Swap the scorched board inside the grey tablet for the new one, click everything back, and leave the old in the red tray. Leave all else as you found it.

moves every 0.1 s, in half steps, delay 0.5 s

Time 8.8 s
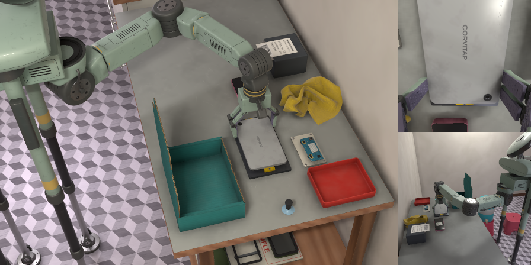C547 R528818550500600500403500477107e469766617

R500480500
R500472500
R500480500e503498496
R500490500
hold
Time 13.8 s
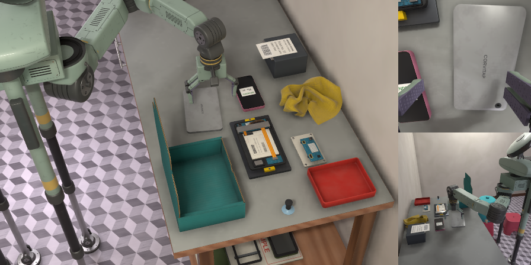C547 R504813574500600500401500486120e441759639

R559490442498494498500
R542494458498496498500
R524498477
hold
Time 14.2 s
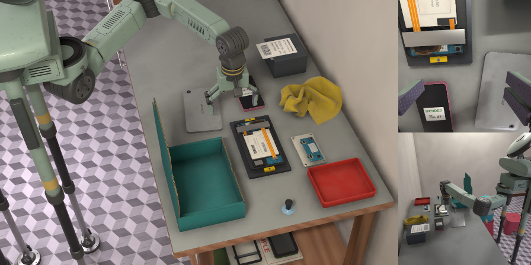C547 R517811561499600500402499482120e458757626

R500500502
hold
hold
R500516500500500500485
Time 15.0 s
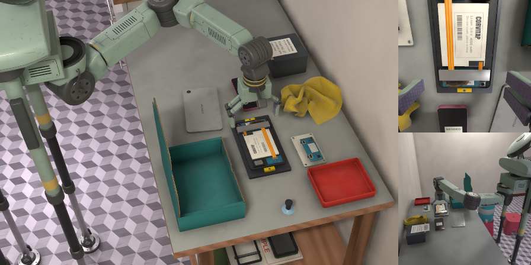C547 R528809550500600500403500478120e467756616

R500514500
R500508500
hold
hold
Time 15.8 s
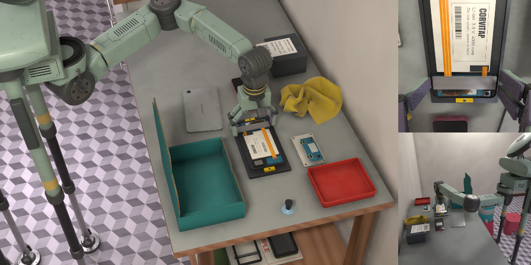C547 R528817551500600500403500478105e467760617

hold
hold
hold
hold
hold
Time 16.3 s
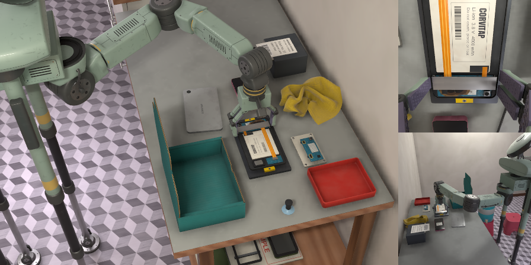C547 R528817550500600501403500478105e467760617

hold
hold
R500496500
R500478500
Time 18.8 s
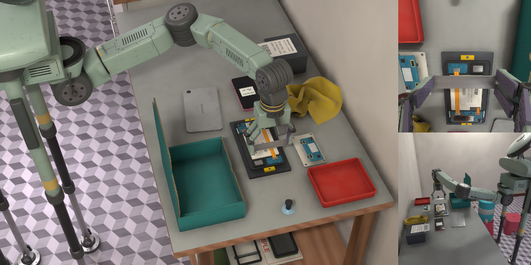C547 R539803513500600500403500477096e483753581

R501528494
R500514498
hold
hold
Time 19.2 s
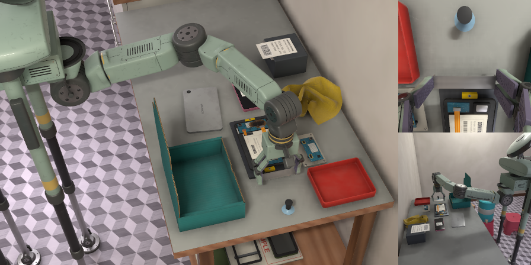C547 R543817501500600500403500477096e487760572

R500500500
hold
hold
hold
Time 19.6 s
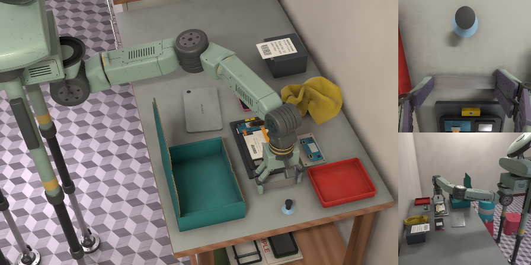C547 R543820500500600500403500477096e487762571

R500500500500500500510
R500500500500500500509
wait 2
R500498500
R500490500
R499476504
R501458510
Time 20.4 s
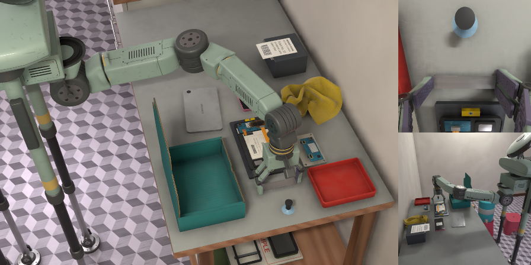C547 R543821500500600500403500477105e487762571

R500446528
R500444555
R500456573
R497478574
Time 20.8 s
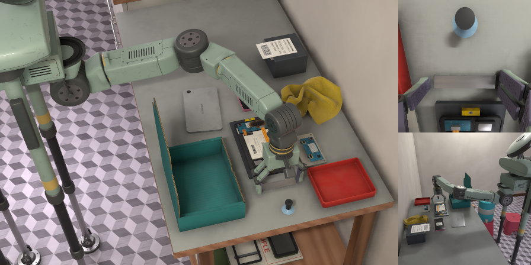C547 R543819500500600500403500477105e487761571

R498492558
R500498530
hold
hold
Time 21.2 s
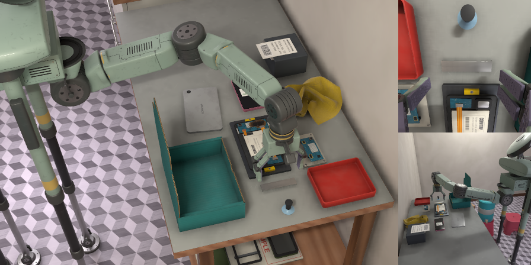C547 R543808510501600500403501477105e485755579

hold
R500502500500500500460
R500504500500500500460
R500506500500500500460
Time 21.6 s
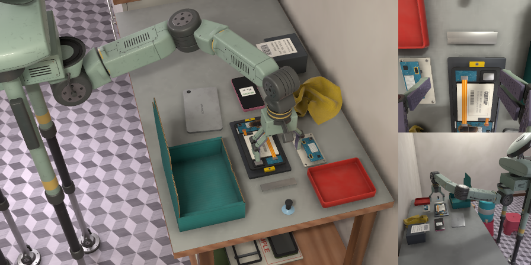C547 R542807517501600500403500477105e483755585

R500506500500500500460
R500506500500498500460
R500506500500498500460
R500508500500500502460
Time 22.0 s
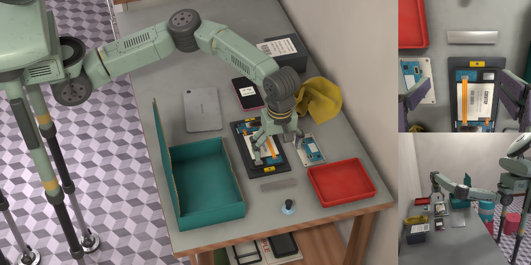C547 R542807517500600500403500478104e483755585

R500510500500500502460
R500512500500500500463
R500514500
R500516500
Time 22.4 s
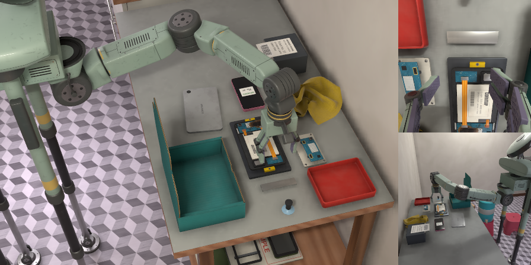C547 R542808517500600500403500477072e483755585

R500518500
R498520500
R498520500
R500514500
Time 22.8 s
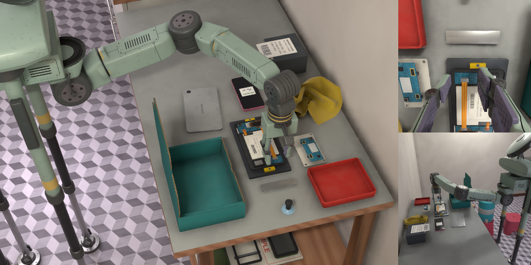C547 R543810517500600500403500477036e483757585

hold
hold
R502506500502500500490
hold
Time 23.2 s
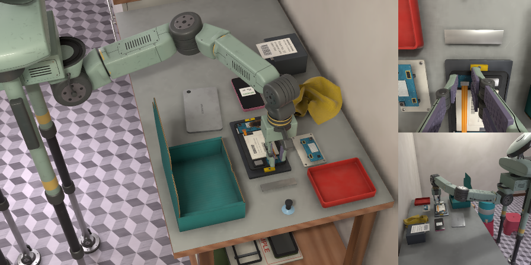C547 R542814517500600500403500477022e483758586

R502506500500500500500
R502506500
hold
hold
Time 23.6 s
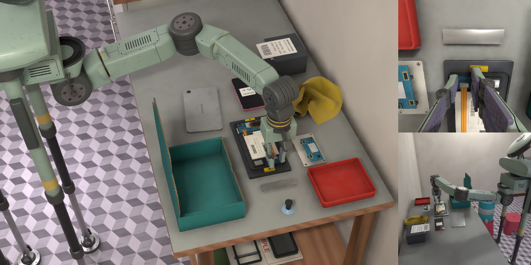C547 R542814517499600500403499477021e484759586

R500502500
R500496500
R500488500
R500480500
R498478500
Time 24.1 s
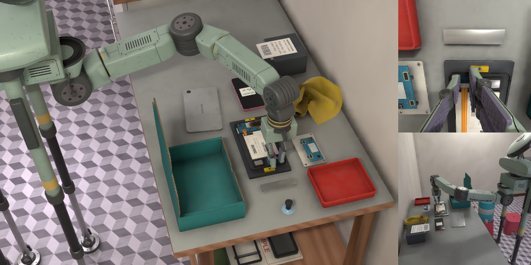C547 R542815517500600500403500477014e484759586

hold
hold
hold
hold
R495494520
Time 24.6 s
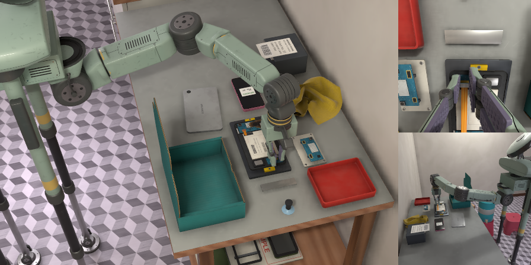C547 R542811517500600500403500477014e483757585

R490490543
R478486570500504500500
R463488586500506500500
R449490590500506500500
R436494582500506500500
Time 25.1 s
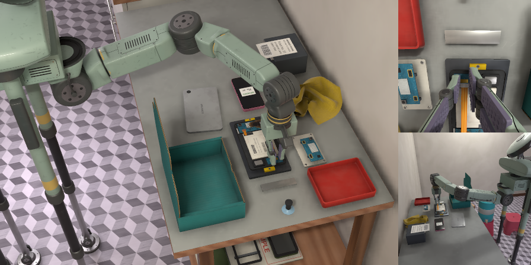C547 R542811517500600500403500477014e483757587

R421500569502508502500
R413504554502508502500
R404508537500508502500
R398512520500506502500
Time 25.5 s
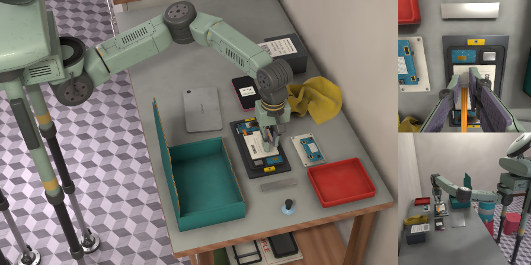C547 R537809532500600500402500480014e476755603

R396520505500506502500
R404526492500506502500
R425528485500506502500
R446526484
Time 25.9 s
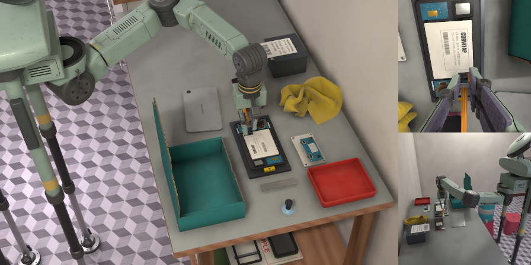C547 R520809546501600500401501485014e464754619

R465524489
R479518493
R491510495
R498504498
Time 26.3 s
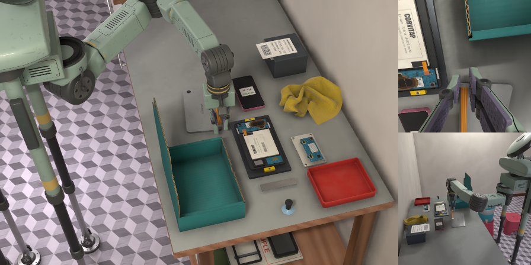C547 R500813546501600500401501489014e456754627

hold
hold
R500500500500500500513
hold
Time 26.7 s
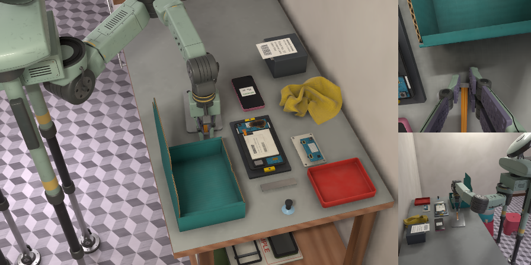C547 R493817545500600500400500490014e456755627

hold
hold
R500498500
R500490500
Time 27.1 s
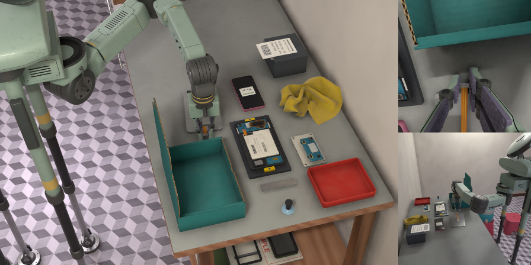C547 R493818544500600500400500490015e456755627

R502478500
R508456499
R517436496498496500500
R529420492492490499500
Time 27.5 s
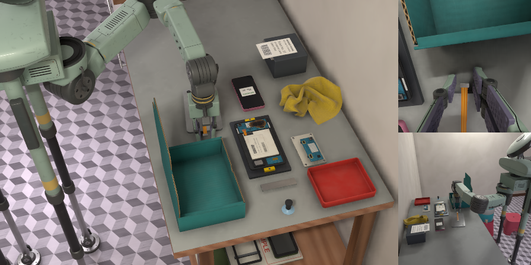C547 R493818544500600500400500490028e456755627

R542412488486484498500
R553412483484482498500
R562420477484480498500
R573428468484480496500
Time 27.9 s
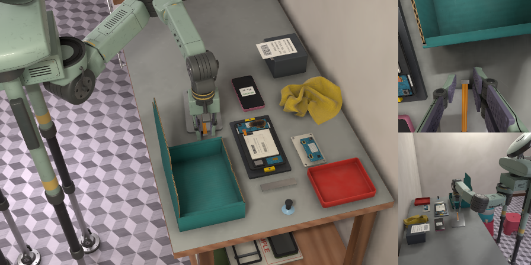C547 R494811544500600500401500490028e456752626

R578438461483480493500
R582450451483480493500
R583462441483480493500
R579476431485480492500
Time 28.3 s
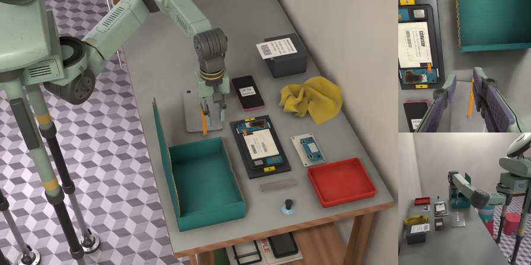C547 R505791541502599489403500477028e457747623

R574488422483480490500
R565500414483480490500
R559512410485478490500
R548524408485480490500
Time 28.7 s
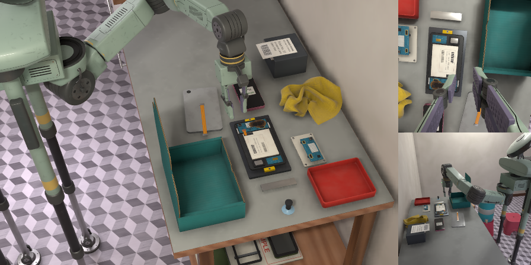C547 R522780531508597478407499463028e464744614

R538536404483480490500
R529550409484480488500
R520562414486480488500e525528467
R511574423486480488500e522532475
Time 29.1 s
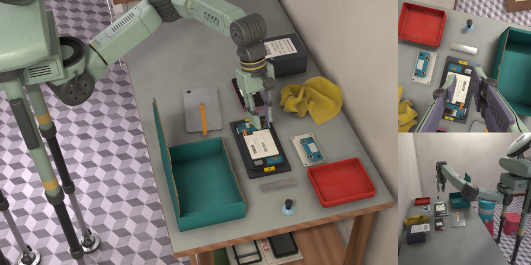C547 R534778516516594470412500452028e472745602

R505582434486480488500
R501582452488482488500
R499570467491486491500
R496544483495492493500
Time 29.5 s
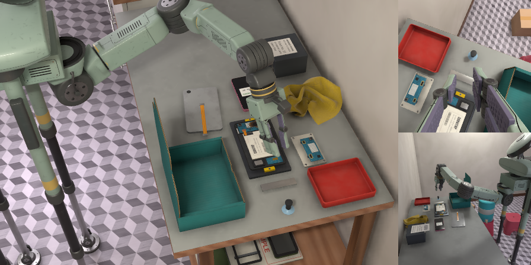C547 R542788495529589464422500438028e478749593

hold
hold
hold
R500502500
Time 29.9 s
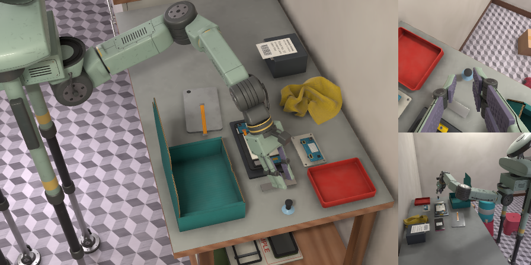C547 R544802485539584461429500429028e481754590

hold
R500502500
R502502500
hold
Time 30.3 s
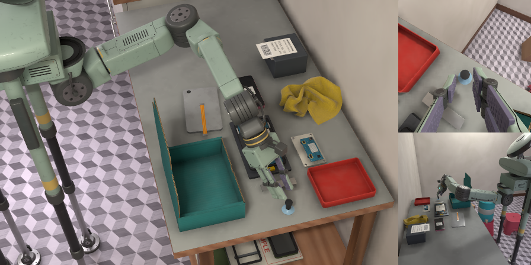C547 R543806484542582461431500428028e481755591

hold
hold
R508514489500500500503
R517528480
R519538481
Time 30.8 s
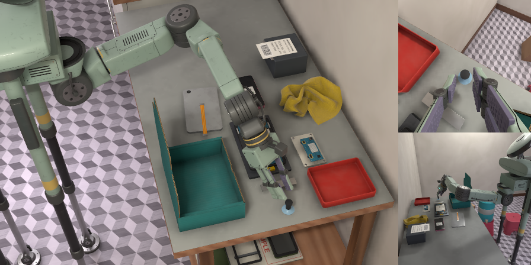C547 R543806484542582461431500428028e481755590

R514536486498500500500
R507530491
R503524494
hold
